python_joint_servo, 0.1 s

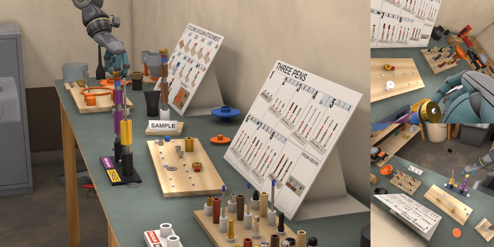R joints -20 23 -62 111 0 26 36, 417 -299 1019, 1 0 -100, 35 -94 0, 14, tips 10 21 91, 16 58 91, 5 37 53. Torso joints 578. Base. Camera 133 -1833 1339, 28 92 -28, 96 -29 -1
arm.servo_j([-0.351, 0.403, -1.079, 1.929, -0.003, 0.460, 0.628])
arm.gripper.move(0.014)
arm.move_thumb(0.010, 0.021, 0.091)
arm.move_index(0.016, 0.058, 0.091)
arm.move_middle(0.005, 0.037, 0.053)
torso.move(0.578)
base.move(0.000, 0.000, 0.000)

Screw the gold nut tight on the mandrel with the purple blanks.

arm.servo_j([-0.351, 0.403, -1.079, 1.929, -0.003, 0.462, 0.628])
arm.gripper.move(0.024)
arm.move_thumb(0.013, 0.014, 0.090)
arm.move_index(0.014, 0.065, 0.091)
arm.move_middle(0.005, 0.037, 0.058)
